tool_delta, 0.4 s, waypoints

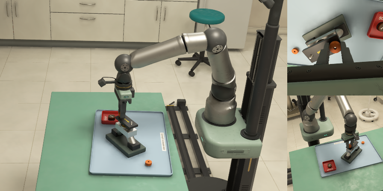R -30 964 1635, 0 100 0, -26 0 97, 25. Camera 1106, 3 47 88, 100 -6 0

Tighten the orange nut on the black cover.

R500500500500500499515
